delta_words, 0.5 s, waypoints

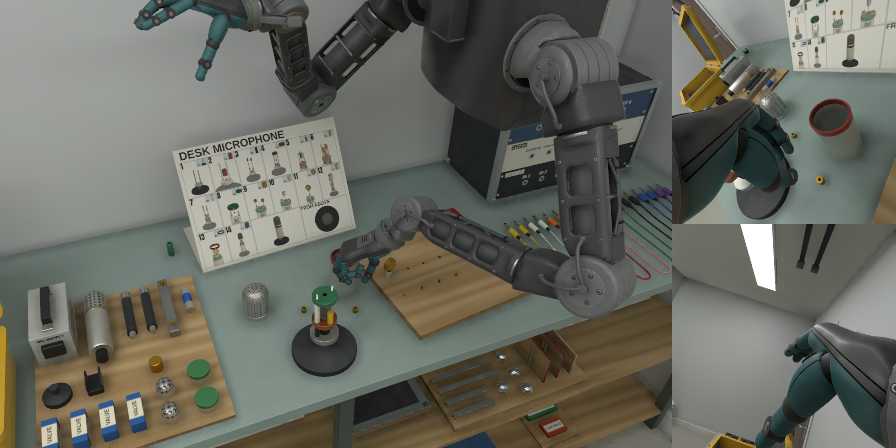R -251 380 926, -57 57 -59, -59 -79 -19, 96, tips 15 -12 123, 21 106 124, 4 106 125, -13 107 122. L 61 893 945, -1 100 1, 100 1 -8, 18, tips 15 -30 124, 24 -63 125, 7 -63 125, -10 -40 66. Base. Camera 1009, 1 62 78, 100 -2 0

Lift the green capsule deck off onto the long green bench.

R right 0t500500500 L left 37 up 106 near 61 tipnear 1 cw 34 tipright 1 open 1t500500500i500500500m500500500r500500500 B500500500
